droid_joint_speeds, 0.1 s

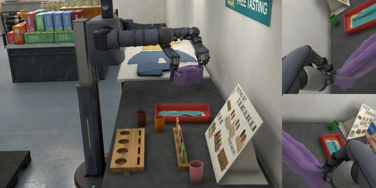R joints 92 -2 -100 100 68 -116 145, 449 28 203, 5 -8 -100, 68 -73 9, 0, tips 15 37 124, 21 51 126, 4 47 117, -12 52 122, -28 54 109. L joints 69 41 -66 85 92 -60 -30, 604 134 201, 4 -7 -100, -42 90 -8, 0, tips 13 -43 124, 22 -53 126, 5 -53 115, -12 -58 122, -28 -60 109. Torso joints 737. Base. Camera 528 -1990 785, -14 93 -35, 99 13 -4

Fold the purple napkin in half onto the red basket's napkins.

[0.00, -0.01, 0.00, 0.00, 0.00, -0.01, 0.01, 1.00, 0.000, 0.000, 0.000, 0.000, 0.000, 0.000, 0.000, 0.000, 0.000, 0.000, 0.000, 0.000, 0.000, 0.000, 0.000, 0.02, -0.01, 0.00, 0.00, 0.00, -0.01, 0.02, 1.00, 0.000, 0.000, 0.000, 0.000, 0.000, 0.000, 0.000, 0.000, 0.000, 0.000, 0.000, 0.000, 0.000, 0.000, 0.000, 0.000, 0.000, 0.000, -0.48]
